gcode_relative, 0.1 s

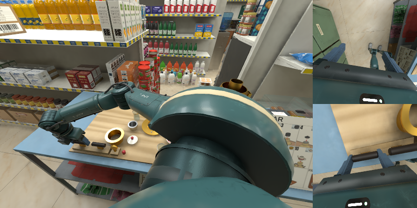R 576 -217 861, 7 -20 -98, -95 -33 0, 69. L 452 369 1133, 0 0 -100, 0 -100 0, 110. Base. Head -63 38. Camera 69 -77 1386, 36 -70 -62, -89 -46 0

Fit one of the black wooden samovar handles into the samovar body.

T1 G91 G1 X-0.1 Y0.0 Z4.0 A0.0 B0.0 C0.0 S62.4
